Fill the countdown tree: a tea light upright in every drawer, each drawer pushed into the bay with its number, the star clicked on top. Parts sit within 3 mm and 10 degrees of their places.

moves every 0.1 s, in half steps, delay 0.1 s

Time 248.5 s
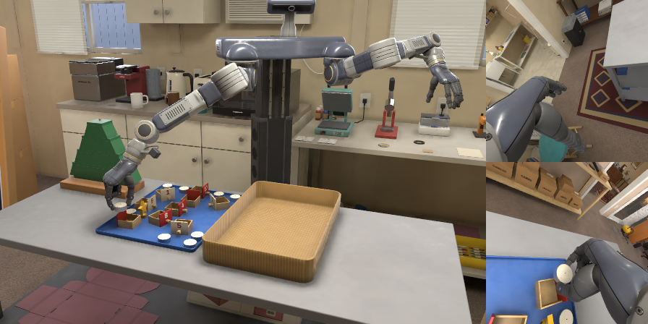C519 R401637553500600500427500432020t515523624i515572625m506544566r490541560l479540554e483548584 L679575645500600500468500595096t515512623i521394624m504394625r487393622l472396602e616530624

R509510512502462499500
R509510510500462500500
R507510511500464500500e472506505
R509512510500466500500e473500507
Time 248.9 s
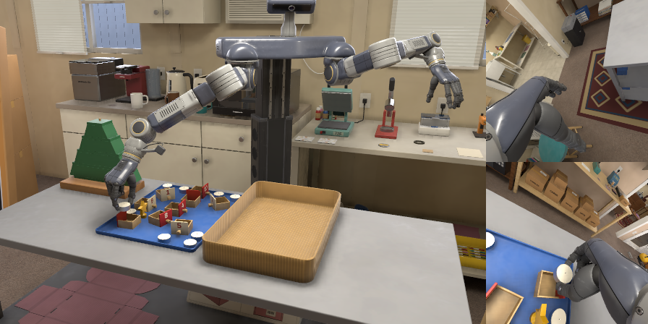C519 R403638555500600500446500416020t515523624i515572625m506544566r490541560l479540554e480549585 L679575645500600500468500595096t515512623i521394624m504394625r487393622l472396602e616530624

R508510508500470500500
R506508507500476500500
R505506505500480500500
R505506505500486500500
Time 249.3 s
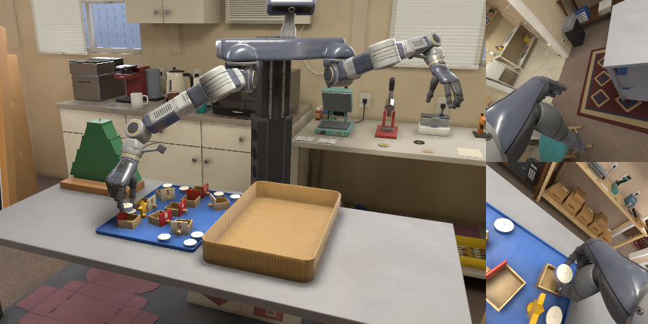C519 R404640557500600499467499406020t515523624i515572625m506544566r490541560l479540554e475551586 L679575645500600500468500595096t515512623i521394624m504394625r487393622l472396602e616531624

hold
hold
hold
R501518498
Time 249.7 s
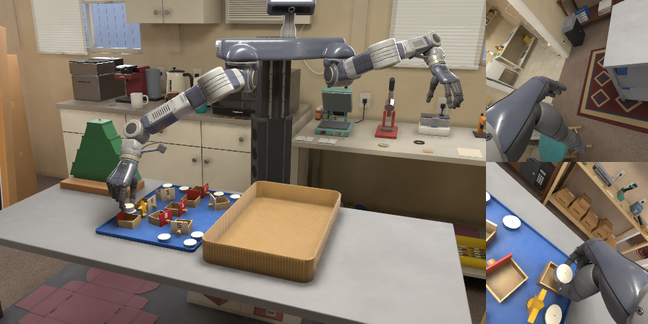C519 R404641558500600499473499404020t515523624i515572625m506544566r490541560l479540554e474551586 L679575645500600500468500595096t515512623i521394624m504394625r487393622l472396602e616531624

R503532497
R501534498
R501526498
R502516499
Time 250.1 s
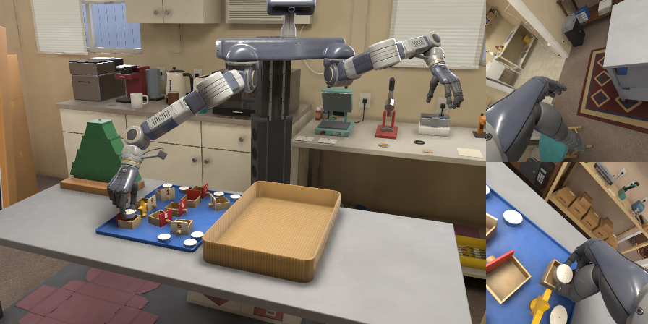C519 R404647558500600500472500404020t515523624i515572625m506544566r490541560l479540554e473555586 L679575645500600500468500595096t515512623i521394624m504394625r487393622l472396602e616531624

hold
hold
Rt500505499i501495499r500501499
Rt500502500i500498500r500501500
Rt500499500i500501500r500499500
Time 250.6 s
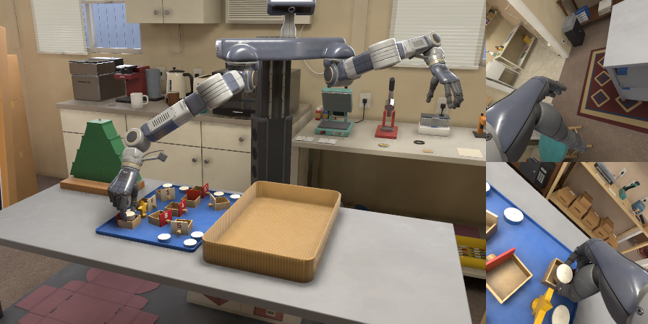C519 R405648558500600499472499404021t515522624i515572625m506544566r491542559l479540554e473556586 L679575645500600500468500595096t515512623i521394624m504394625r487393622l472396602e616531624

Rt500498500i500502500r500499500
Rt500497500i500503500
Rt500496500i500504500
Rt500489500i500510500m500500504r500500502l500500502
Ri500509500m500500506r500500504
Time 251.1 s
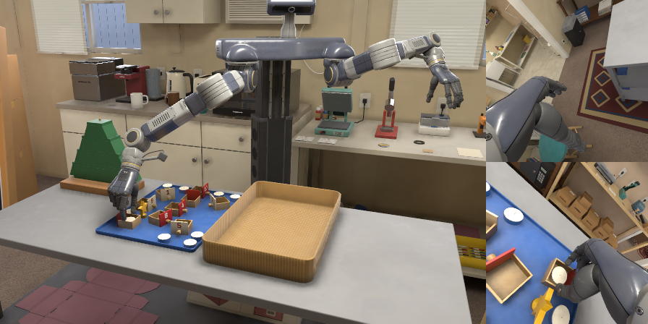C519 R405648558500600499472499404025t514519624i515575625m506544566r491541559l479540554e473556586 L679575645500600500468500595096t515512623i521394624m504394625r487393622l472396602e616531624

Rm500500506
Rm500500504r499500504l500500502
hold
Rl500500502
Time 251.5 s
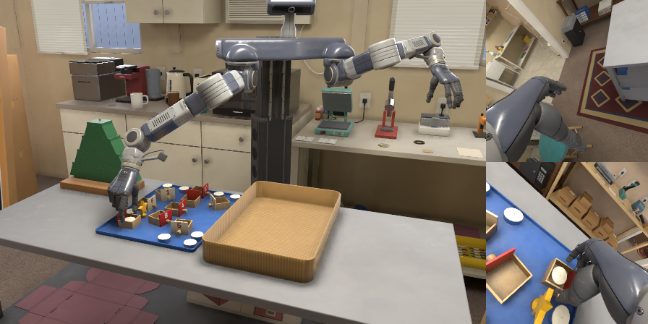C519 R405648558500600499472499404039t514510624i515584625m506544573r490540564l478540557e473556586 L679575645500600500468500595096t515512623i521394624m504394625r487393622l472396602e616531624

R501502498501500498500m500500501r500500501
R498502499497500490500
R492500500495500483500r500500501e454498514
R488502501493500475500l501499501
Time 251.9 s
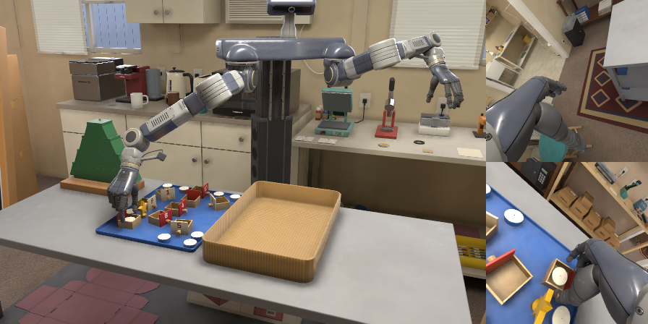C519 R404648558505600498472500404039t515509624i515584625m506543574r490540565l478540558e468556588 L679575645500600500468500595096t515512623i521394624m504394625r487393622l472396602e616531624

R486500502490502470500
R486502502490502470500
R486506502492500469500
R486512502492500471500e444544539
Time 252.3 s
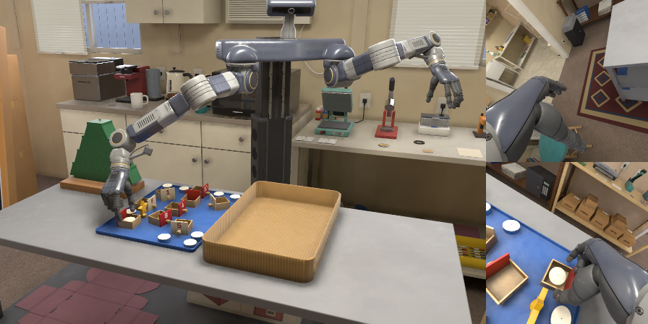C519 R402647558524597492472500404039t515509624i515584625m506544574r490540566l479539559e458559592 L679575645500600500468500595096t515512623i521394624m504394625r487393622l472396602e616531624

R488516503491500473500
R490518503492500475500
R488518503494500479500
R492516500495500483500
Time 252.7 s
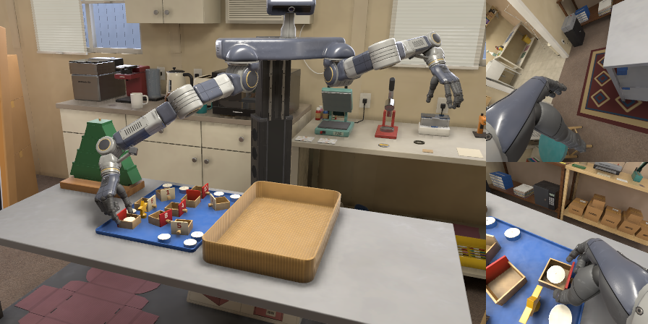C519 R400650559544589487472500404039t515509624i515584625m506544574r490540566l479539559e446568602 L679575645500600500468500595096t515512623i521394624m504394625r487393622l472396602e616531624

R494512500495500487500
R498508501496500493500
hold
hold
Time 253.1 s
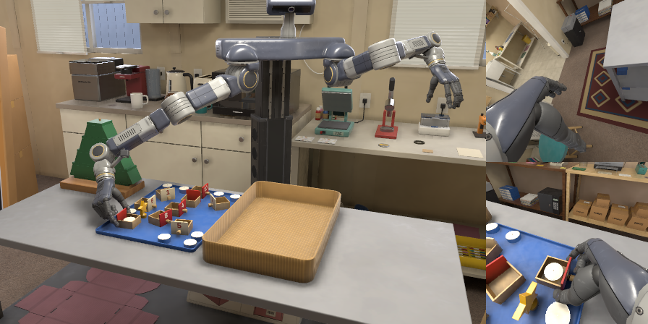C519 R399652559554583484472500404039t515509624i515584625m506544574r490540566l479539559e440575611 L679575645500600500468500595096t515512623i521394624m504394625r487393622l472396602e616531624

R501500498
hold
hold
Rt500508500i500491500
Rt500512500i500488500
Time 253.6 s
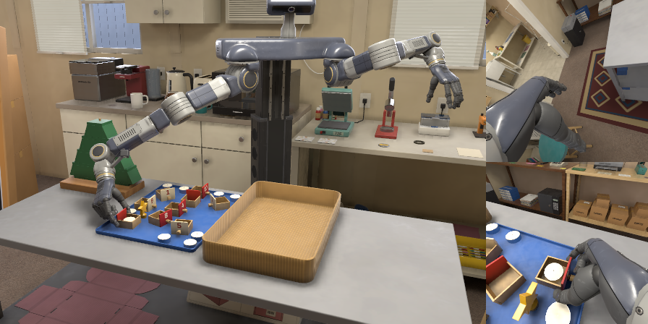C519 R399652559554583484472500404039t515509624i515584625m506544574r490540566l479539559e440575611 L679575645500600500468500595096t515512623i521394624m504394625r487393622l472396602e616531624

Ri500488500
Rt501504499i501494499
Rt502517497i503482496m500500497r500500497l500500498
Rt503530493i504470492
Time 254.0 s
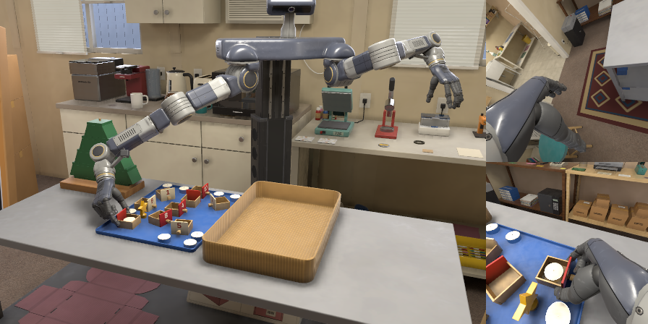C519 R399652559553583484472500404032t514513625i514578626m506544574r490540566l479539559e440575611 L679575645500600500468500595096t515512623i521394624m504394625r487393622l472396602e616531624

Rt503535492i504468491m500500497r500500497l501500497
Rt503536490i504466490m500500497r500500497
Rm500500497r500500497l501501498
Rm500500497r500500497l500500498
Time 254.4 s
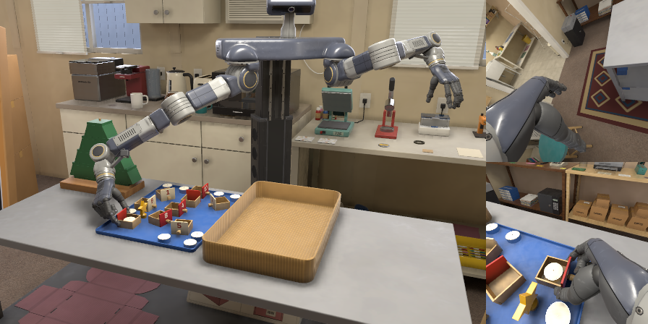C519 R399652559553583484472500404031t515514624i515577625m506544571r490540563l479539556e440575611 L679575645500600500468500595096t515512623i521394624m504394625r487393622l472396602e616531624

R501492498m500500497r500500497l500500498
R501478498
R501460502499500498500t502534491i504465489m500500497r500501497l500501498
R502442506
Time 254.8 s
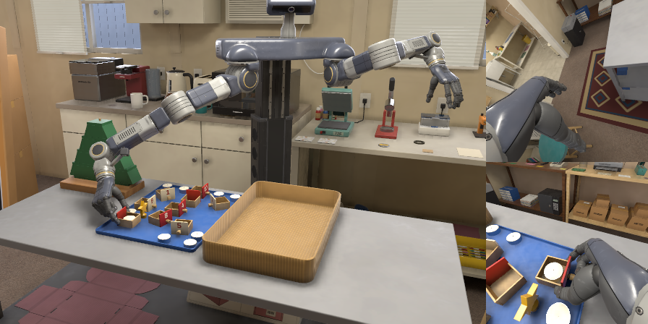C519 R399650559553583484472500404030t515515624i515578625m506544567r490540559l479540554e440573609 L679575645500600500468500595096t515512623i521394624m504394625r487393622l472396602e616531624

R503436526499504498500m500500497r500501498l500501498
R507442558501508498500e516438473
R509454582501512498500e512440482
R511462592499512498500m500501499r500501499l500501499e502448493
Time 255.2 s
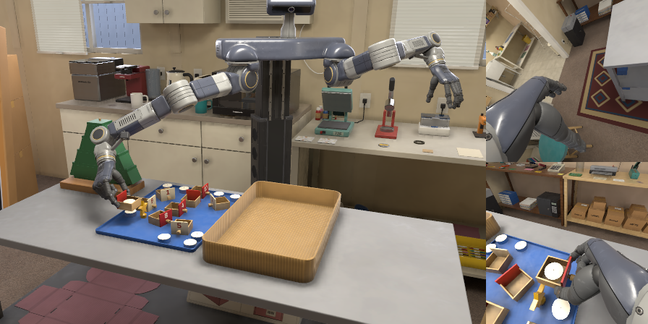C519 R399637566554582482469500405030t515515624i514577625m507544564r490541557l478541552e444562603 L679575645500600500468500595096t515512623i521394624m504394625r487393622l472396602e616531624

R511466596500512500500e500460500
R511468596502512499500e495468505
R511468596502514499500r499502499e485470514
R509468597499514498500e482474519
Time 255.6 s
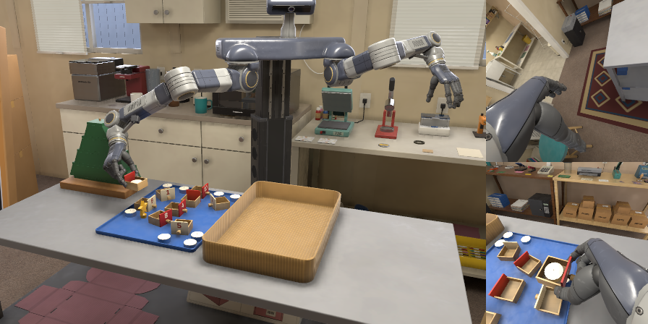C519 R401629587552582476459500409031t515515624i514577625m506545563r490542556l478542551e444552602 L679575645500600500468500595096t515512623i521394624m504394625r487393622l472396602e616531624

R509468597499512498500e477478524
R509468597502512499500e476480527
R511468596502514499500e471486532
R511468596500514500500e468490537
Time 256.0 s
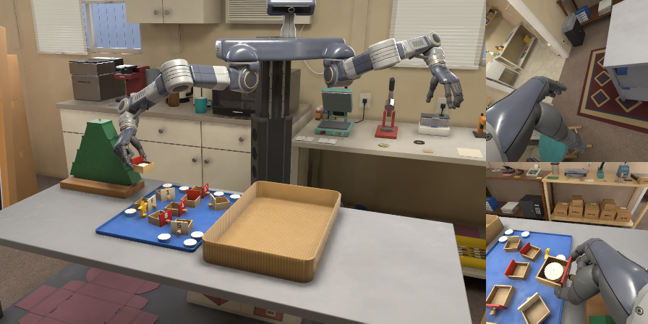C519 R403621609549582471449500414031t515515624i514577625m506545563r490543556l478542551e441546606 L679575645500600500468500595096t515512623i521394624m504394625r487393622l472396602e616531624

R508470595500514500500e463480549
R506470596501516498500e460466562
R500474597499520498500t501535490e460454577
R490482598500522500500e461468580
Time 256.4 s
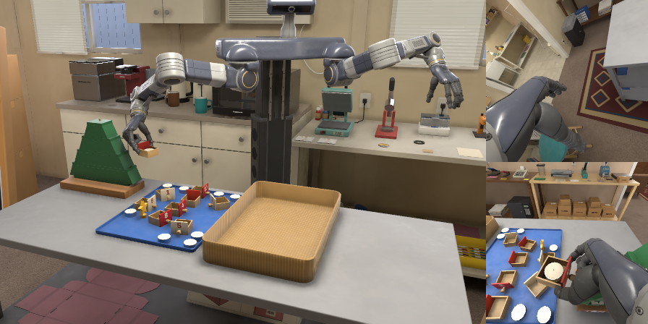C519 R404613633545582464437500422031t515515624i514577625m506545563r489543556l478542551e431538621 L679575645500600500468500595096t515512623i521394624m504394625r487393622l472396602e616531624

R481490594502526499500e464492576
R471500586502532499500e468508568
R462512576500536500500e472518561
R454520562500536500500e478528549
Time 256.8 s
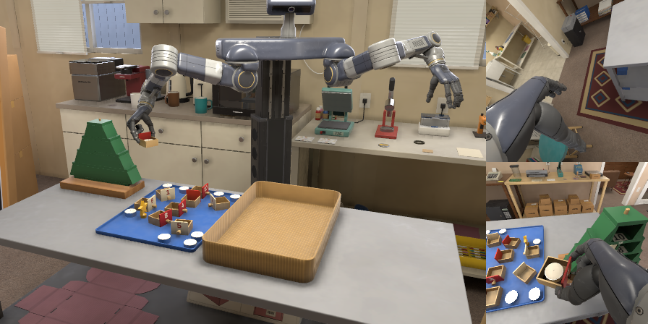C519 R398612654535582455421500438031t514515624i514577625m506545563r489543556l478542551e425538635 L679575645500600500468500595096t515512623i521394624m504394625r487393622l472396602e616531624

R450528548500536500500
R447534536500536500500
R444536529502536501500
R441538526502536501500e492544508
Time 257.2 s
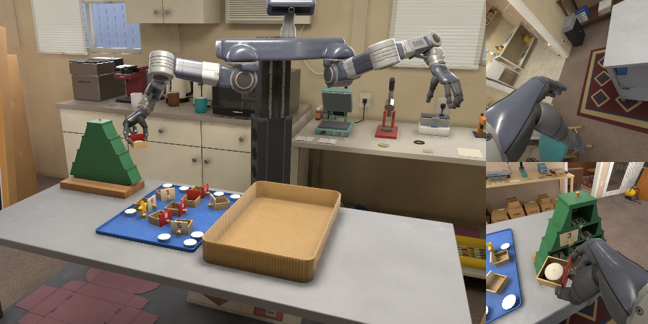C519 R388617663524581447409500459031t513515624i514577625m506545563r489543556l478542551e422543641 L679575645500600500468500595096t515512623i521394624m504394625r487393622l472396602e616531624

R441542521500536500500e494554502
R441542521500536500500e498552499
R441540521502536501500e498548501 Le502498501
R441540521502536501500e501548498
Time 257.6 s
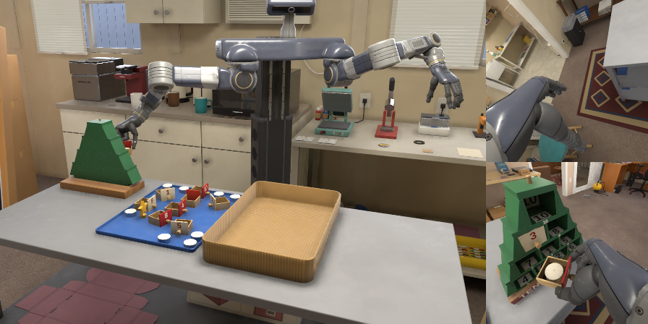C519 R373626669509581443401501486031t513515624i514577625m506545563r489543556l478542551e421553642 L679575645500600500468500595096t515512623i521394624m504394625r487393622l472396602e616531624

R443540519501536502500e502542499
R447538518501534502500e502532501
R451534517502532501500e501520504
R454530514502528501500e500522508
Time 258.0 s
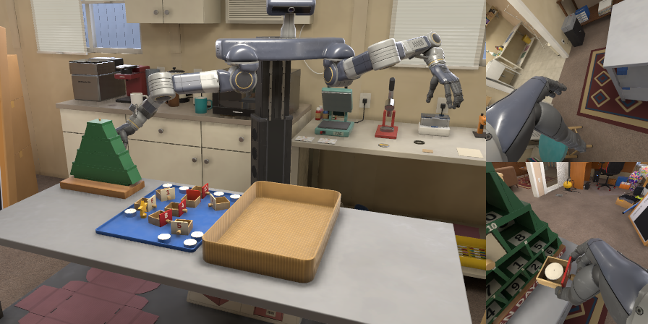C519 R360635674493582443401500512031t513515624i514577625m506545563r489543556l478542551e421562642 L679575645500600500468500595096t515512623i521394624m504394625r487393622l472396602e616531624

R459528511500524500500e506534498
R464524503500522500500e505532497
R471518491502516501500
R479508476502508501500
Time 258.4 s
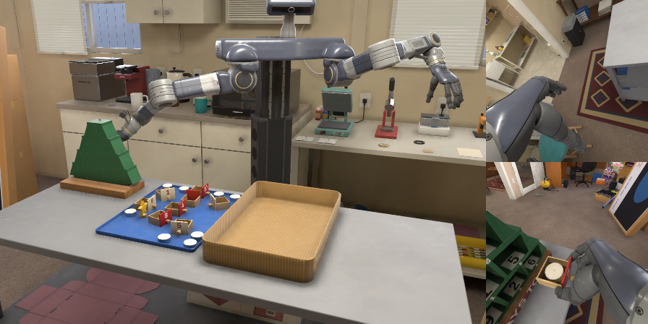C519 R350641677483582445405501531031t513515624i514577625m506545563r489543556l478542551e422568641 L679575645500600500468500595096t515512623i521394624m504394625r487393622l472396602e616531624

R490502478
R497498488
R501498496
hold
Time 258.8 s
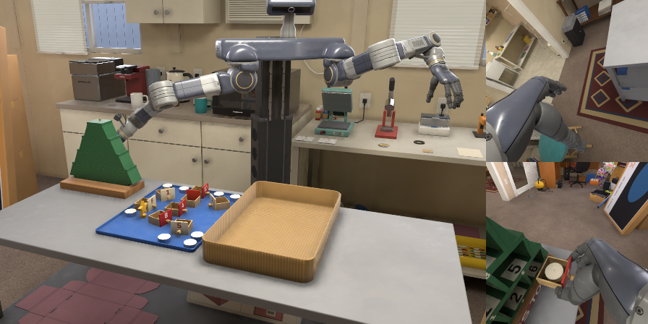C519 R347642674480582446406500535031t513515624i514577625m506545563r489543556l478542551e423568639 L679575645500600500468500595096t515512623i521394624m504394625r487393622l472396602e616531624

hold
R499500490496502501500
R499502482493504504500
R497502480
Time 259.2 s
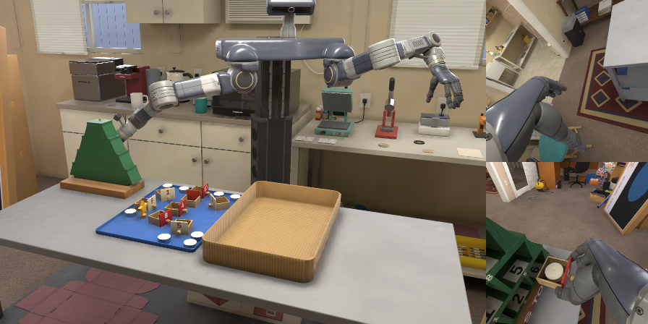C519 R346642673479581445407500536031t513515624i514577625m506545563r489543556l478542551e423568638 L679575645500600500468500595096t515512623i521394624m504394625r487393622l472396602e616531624

R494502479
R493500475
R493500473
R493500473502500499500
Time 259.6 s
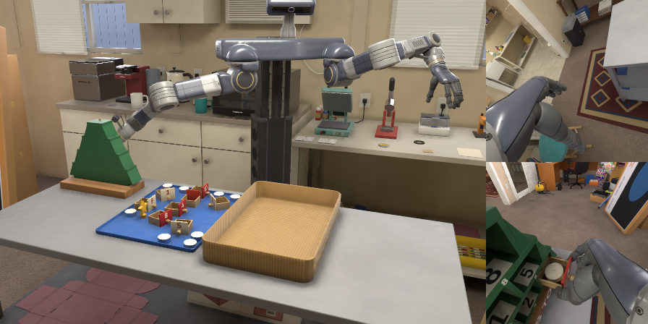C519 R345643668478580444407500536031t513515624i514577625m506545563r489543556l478542551e424568636 L679575645500600500468500595096t515512623i521394624m504394625r487393622l472396602e616531624

R493502473
R492502475e499494498
R495502481
R499500488
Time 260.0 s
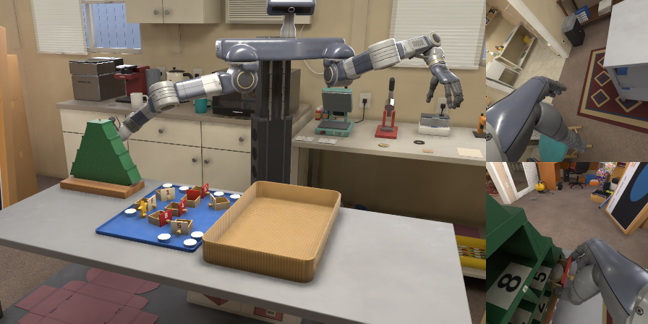C519 R342643662478580445407500536031t513515624i514577625m506545563r489543556l478542551e425568633 L679575645500600500468500595096t515512623i521394624m504394625r487393622l472396602e616531624

R501500496501500498500
hold
hold
hold
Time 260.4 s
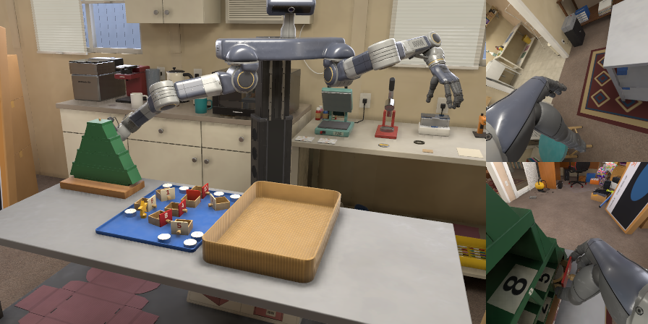C519 R342643662479581445407501536031t513515624i514577625m506545563r489543556l478542551e425567632 L679575645500600500468500595096t515512623i521394624m504394625r487393622l472396602e616531624

hold
Rt501518497i503481497
Rt501500500i500499500
Rt500499500i500501500
Rt500498500i499503500
Rt500497500i500503500
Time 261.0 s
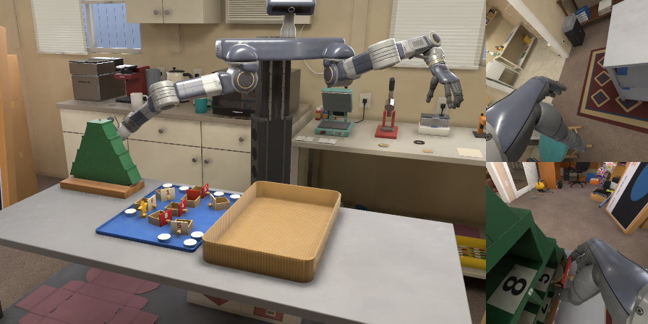C519 R342643662479581445407501536034t514513624i514579625m506545563r489543556l478542551e425567632 L679575645500600500468500595096t515512623i521394624m504394625r487393622l472396602e616531624

Rt500495500i500504500m500499503r500499502l500499501
Rt501498500i501503500m500499506r501496504l501497503
Rt501500500i501500500r500499505l500499504
R508496508t501502500m500500506r500499503l501499503
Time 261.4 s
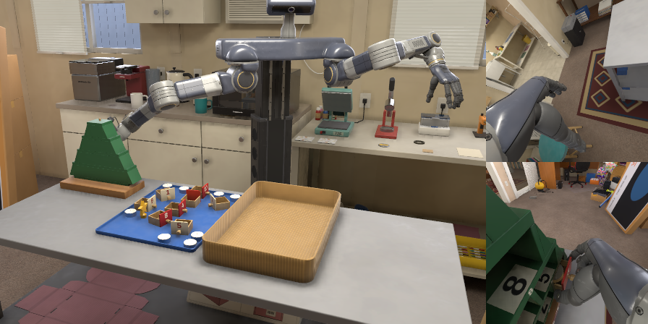C519 R342643662479581445407501536039t514509624i514583625m506544566r490542558l478540552e425567632 L679575645500600500468500595096t515512623i521394624m504394625r487393622l472396602e616531624

R517486527501498502500t501502500m500500506r500501505l501500506
R528484530501490502500
R540490510500480500500
R540494494500478500500r500500502
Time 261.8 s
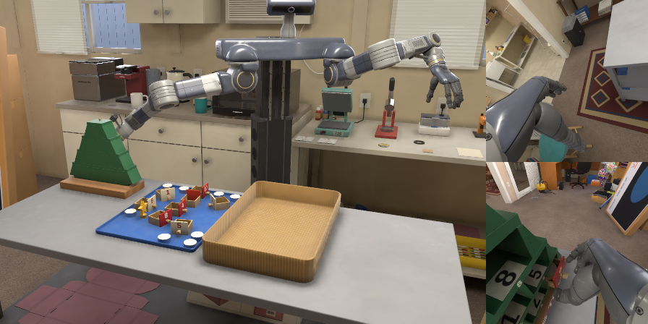C519 R346641666480581444406500533037t515511624i515582625m506543573r490541563l479539558e424567634 L679575645500600500468500595096t515512623i521394624m504394625r487393622l472396602e616531624

R529498486500482500500r500499501
R514500484500488500500r500499501e499496504
R504500483r500499501
R497500482
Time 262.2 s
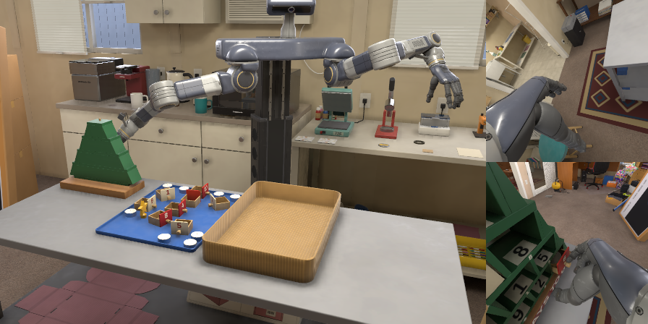C519 R352640664488581442402500520036t515511624i515582625m506543574r490541565l479539559e424567634 L679575645500600500468500595096t515512623i521394624m504394625r487393622l472396602e616531624

R495500483
R495500483
R495500483
R497500488
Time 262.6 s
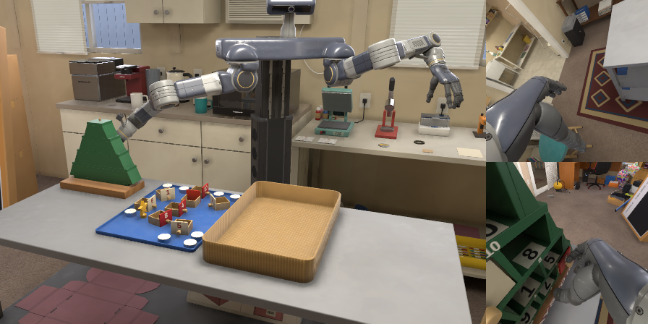C519 R351640660488581442402500520036t515511624i515582625m506543574r490540566l479539559e425567632 L679575645500600500468500595096t515512623i521394624m504394625r487393622l472396602e616531624

hold
R501500496i501500500
hold
hold
Re502510499
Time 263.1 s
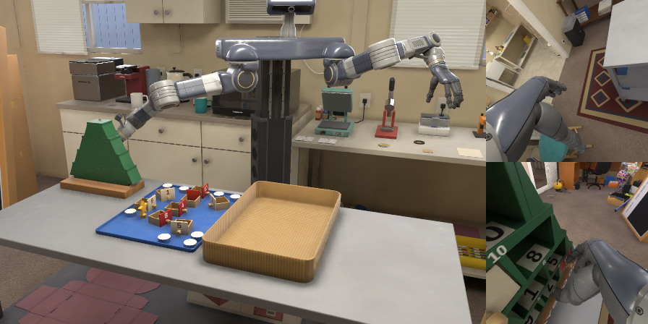C519 R350640659488581442402500520036t515511624i514581625m506543574r490540566l479539559e425567631 L679575645500600500468500595096t515512623i521394624m504394625r487393622l472396602e616531624

R501500498e511536493
Re516554492
Re519558495
Ri501501501e522560498
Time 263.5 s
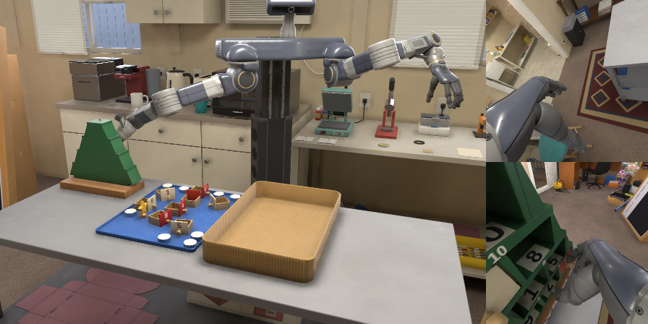C519 R350640659488581443402500520036t515511624i515581625m506543574r490540566l479539559e427573629 L679575645500600500468500595096t515512623i521394624m504394625r487393622l472396602e616531624

Re523560502
Re524558506
Re524556512
Rt500502500i501498500e523552517
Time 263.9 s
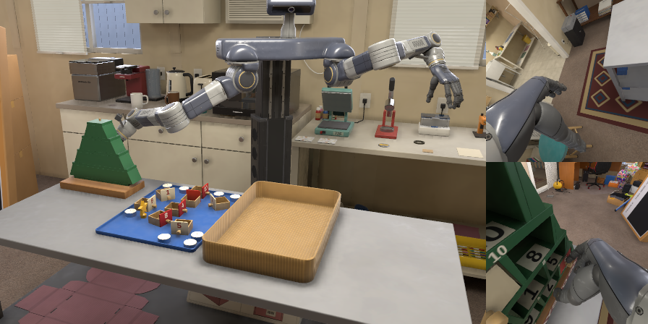C519 R350640659488581443402500520036t515512624i515582626m506543574r490540566l479539559e434590629 L679575645500600500468500595096t515512623i521394624m504394625r487393622l472396602e616531624

R507498511t500505500i500496499
R516494529t500506500i501494499
R538484534504504499500t501517498i501483497m500500498r500500497l500500498
R565476518507508496500t502525495i503475495m500500497
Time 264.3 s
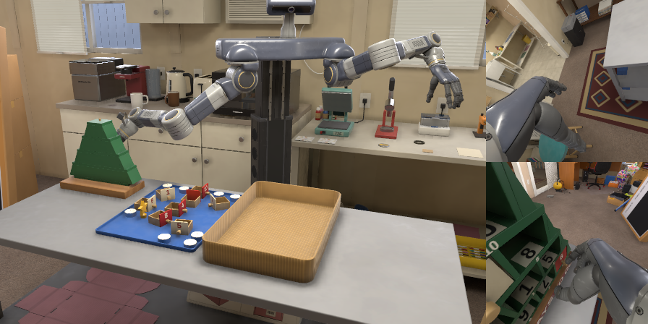C519 R353639663488581443402500520028t515517624i515576625m506544574r490540566l479539559e436593632 L679575645500600500468500595096t515512623i521394624m504394625r487393622l472396602e616531624

R580470492509512494500t500497500i500504501m500500501r500500501l500500501
R587466467511514493500r500500502
R588466457513514493500
R588466457513514493500i499505500
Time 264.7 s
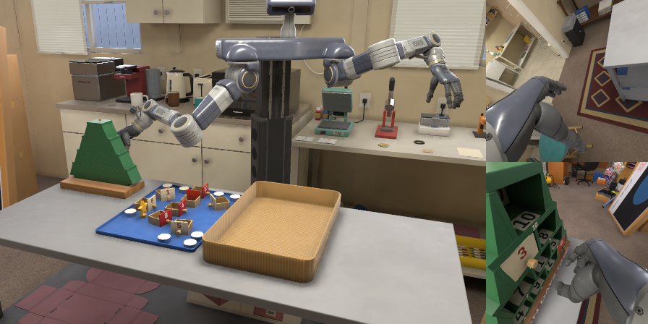C519 R370632660486586450405502530024t515520624i516575625m506543574r490540566l479539560e445597620 L679575645500600500468500595096t515512623i521394624m504394625r487393622l472396602e616531624

R588468458510514491500
R588468458510514491500e574496444
R588466457510512491500e579492446
R590468456512512491500e589490452
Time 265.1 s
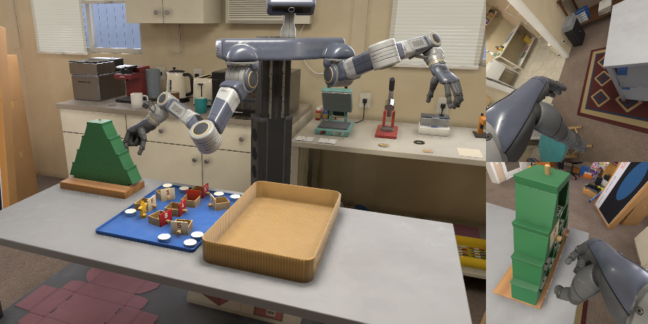C519 R389624652486590459409504541029t515516624i515577625m506544574r490540566l479539560e463599606 L679575645500600500468500595096t515512623i521394624m504394625r487393622l472396602e616531624

R590468456512514491500
R588468457510514491500
R588470457512514491500
R589474454512514491500
